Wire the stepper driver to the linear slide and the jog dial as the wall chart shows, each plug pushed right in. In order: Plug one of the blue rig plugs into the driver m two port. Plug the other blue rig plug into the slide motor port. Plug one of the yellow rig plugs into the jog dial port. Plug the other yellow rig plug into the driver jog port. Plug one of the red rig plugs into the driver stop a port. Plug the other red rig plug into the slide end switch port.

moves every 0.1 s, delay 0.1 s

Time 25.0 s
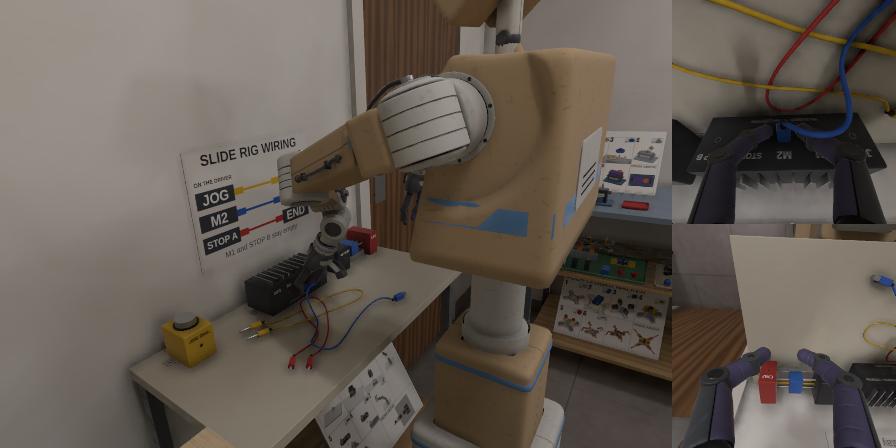C519 R549599540484598512439500421030t500476646i500523647e600503554 L472627494461586532439501421026t500521646i500479646e484540426

L514475483498509499500t500497499i500506498
L517479476496517497500t500501500i500501500
L517487473495525495500t500496499i500506498
L515495473493529495500t500492498i500511496
L515498474492531495500t500502501i500499501
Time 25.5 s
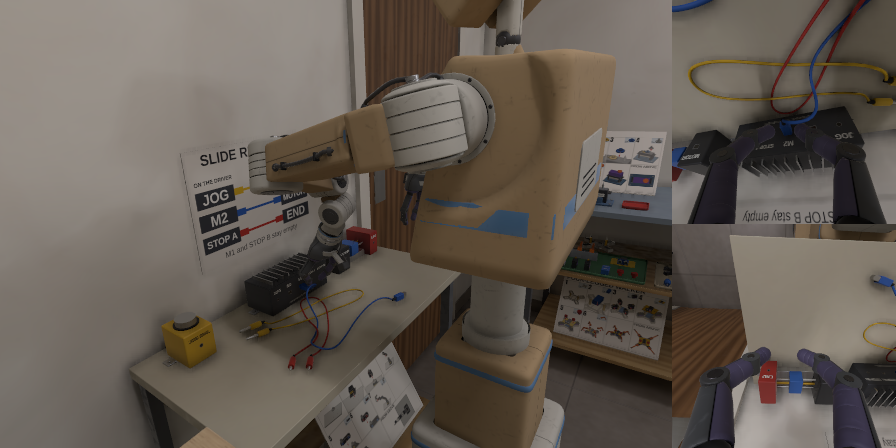C519 R549599540484598512439500421030t500476646i500523647e600503554 L480618485474589536420501440019t500519645i500483645e473532419

L515498475492531496500t500503501
L515499475492531497500t500504502
L515499474492532498500e491488490
L516499474491532499500e494486495
L516499475491531500500
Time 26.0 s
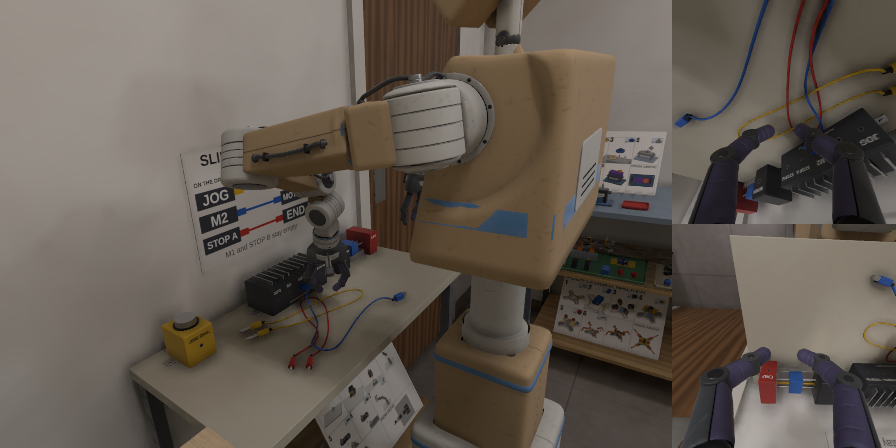C519 R549599540484598512439500421030t500476646i500523647e601503554 L489618472497595531400500492022t500520646i500481647e465527410

L515499475491531501500
L516498475492531501500
L516499475492531502500
L516499475492531503500
L516499476493529504500
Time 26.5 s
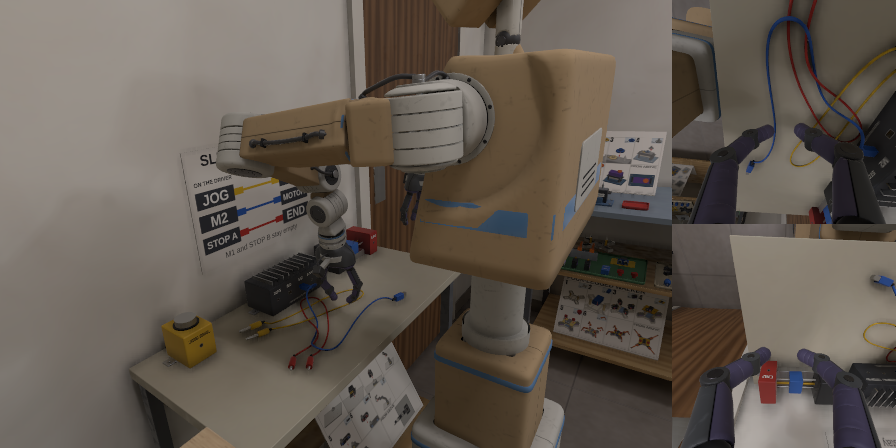C519 R549599540484598512439500421030t500476646i500523647e601503554 L497618460507599515411500546022t500520646i500481647e465521411

L515499478494528505500
L513499482495523504500e509493513
L510499485496517503500e508494511
L505499491498509502500e505495507
Le502498503
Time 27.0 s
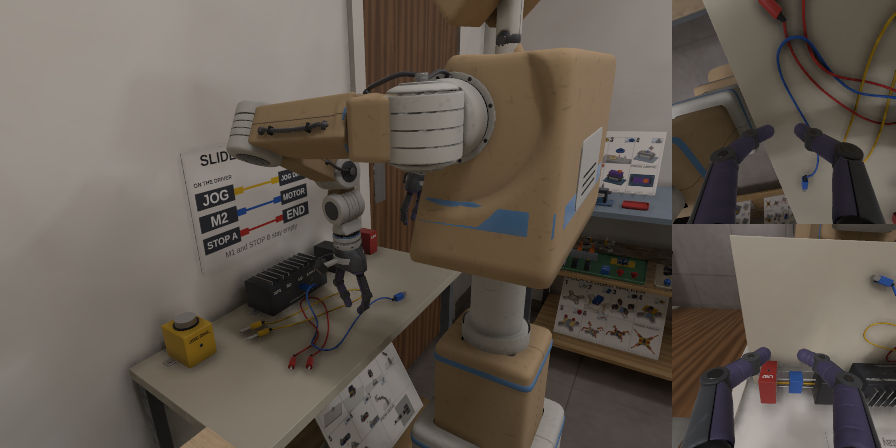C519 R549599540484598512439500421030t500476646i500523647e600503554 L503618451504600504437500578022t500520646i500481647e469518417

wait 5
L501499499
hold
L500499499
L500499499
hold
B500497500
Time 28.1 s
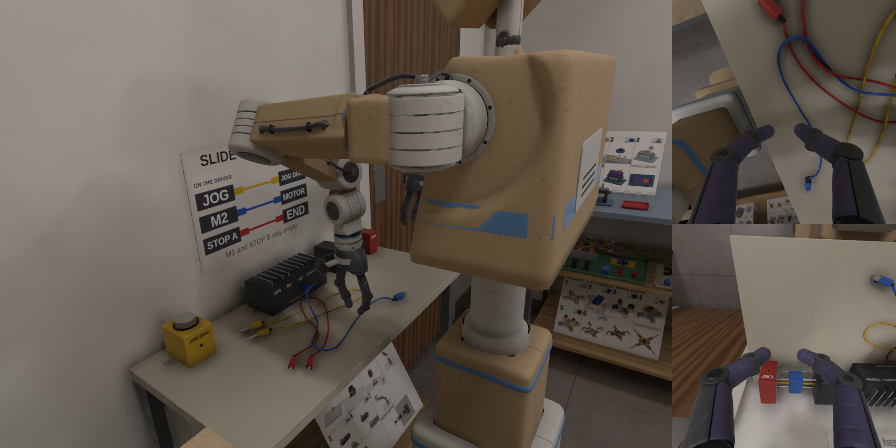C519 R549599540484598512439500421030t500476646i500523647e601503554 L504618451504600503437500578022t500520646i500481647e469517417

B501487500
B501473500
B501459500
B502450500
B502442500
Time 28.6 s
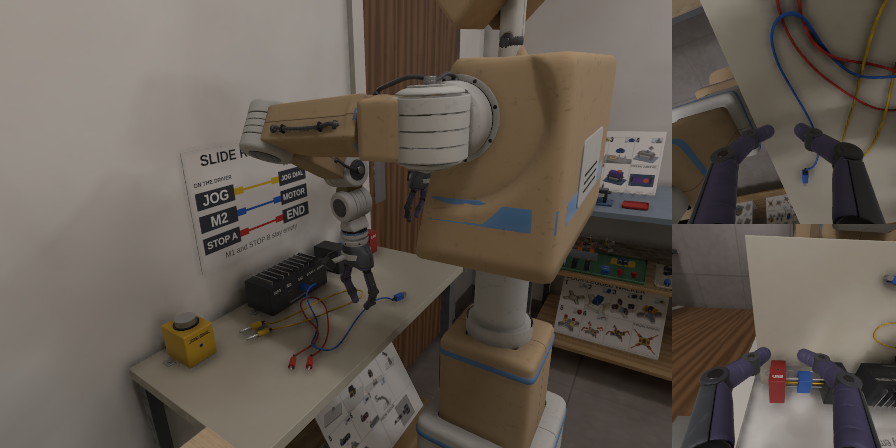C519 R554598548484598512439500421030t500476646i500523647e607503563 L509618458504600504437500578022t500520646i500481647e475517426

B502439500
B502441499
B501447499
B501456500
B501470500
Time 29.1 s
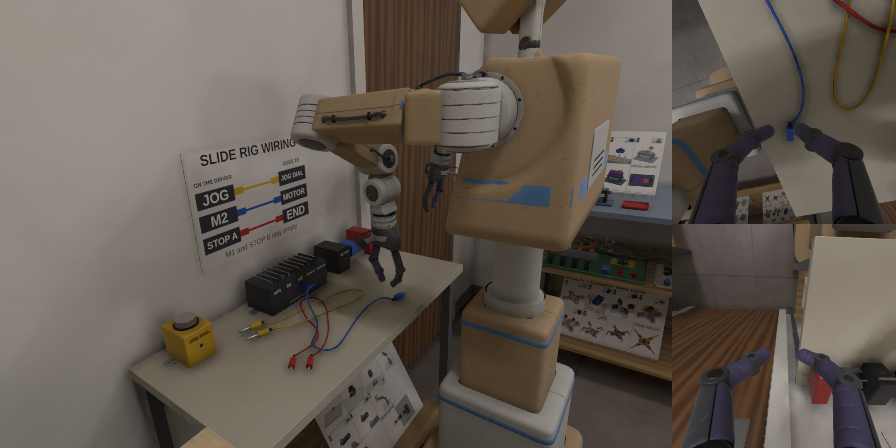C519 R572599573484598511439499421030t500476646i500523647e624503586 L527618483504600503437500578022t500520646i500481647e492517450

B501484500
hold
hold
hold
hold
